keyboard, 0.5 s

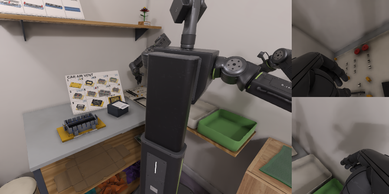R 570 219 806, -49 85 19, 40 2 92, 81, tips 13 -10 103, 18 89 104, 3 90 105, -11 90 102, -24 88 86. L -50 420 1288, -6 99 13, -35 10 -93, 11, tips 13 -27 105, 20 -51 106, 5 -51 105, -8 -34 55, -18 -34 49. Base. Camera 578, 1 40 92, 100 -4 0

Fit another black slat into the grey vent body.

L> a22 f42 w40 k6 e14 j2
